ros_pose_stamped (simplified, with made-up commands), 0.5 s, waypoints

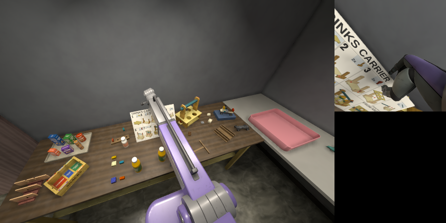R 788 6 244, -17 -31 -94, 98 -1 -17, 18, tips 15 22 122, 15 73 123, 7 36 86, -8 31 78, -18 32 71. Base. Camera 36 145 897, 70 -23 -67, -31 -95 0
pose: {position: {x: 0.7883, y: 0.0058, z: 0.2444}, orientation: {x: 0.690, y: 0.701, z: -0.172, w: 0.049}}
gripper: {position: 0.0175}
thumb: {thumb_x: 0.0153, thumb_y: 0.0220, thumb_z: 0.1216}
index: {index_x: 0.0148, index_y: 0.0729, index_z: 0.1232}
middle: {middle_x: 0.0067, middle_y: 0.0361, middle_z: 0.0863}
ring: {ring_x: -0.0083, ring_y: 0.0310, ring_z: 0.0784}
little: {little_x: -0.0181, little_y: 0.0321, little_z: 0.0706}
base: {forward: 0.0000, left: 0.0000, turn_left: 0.000}

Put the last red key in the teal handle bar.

pose: {position: {x: 0.8001, y: 0.0052, z: 0.3006}, orientation: {x: 0.690, y: 0.701, z: -0.172, w: 0.049}}
gripper: {position: 0.0172}
thumb: {thumb_x: 0.0154, thumb_y: 0.0220, thumb_z: 0.1216}
index: {index_x: 0.0147, index_y: 0.0725, index_z: 0.1230}
middle: {middle_x: 0.0067, middle_y: 0.0363, middle_z: 0.0864}
ring: {ring_x: -0.0086, ring_y: 0.0307, ring_z: 0.0771}
little: {little_x: -0.0177, little_y: 0.0325, little_z: 0.0705}
